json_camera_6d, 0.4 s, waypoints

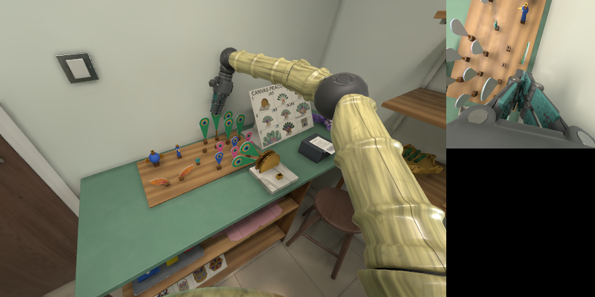R -33 -190 879, -27 83 48, -50 -55 67, 2. Base. Head 0 39. Camera 597, 0 -78 -63
{"arm": {"position": [-0.033, -0.190, 0.879], "rotation": [-0.826, 0.056, -0.562, -0.495, -0.550, 0.673], "gripper": 0.002}, "base": [0.000, 0.000, 0.000], "head": [-0.002, 0.679]}

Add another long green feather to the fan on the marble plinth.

{"arm": {"position": [-0.021, -0.260, 0.791], "rotation": [-0.837, 0.089, -0.540, -0.494, -0.546, 0.677], "gripper": 0.000}, "base": [0.000, 0.000, 0.000], "head": [-0.002, 0.679]}
